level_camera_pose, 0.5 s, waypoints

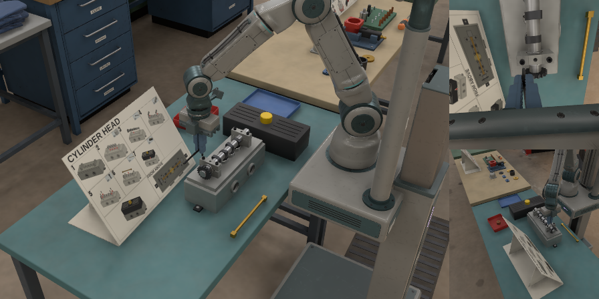R -72 950 1227, 0 100 0, 84 0 -54, 4. Camera 1144, 0 61 79, 100 0 0
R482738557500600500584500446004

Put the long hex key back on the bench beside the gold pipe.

R482740559500600500581500441000
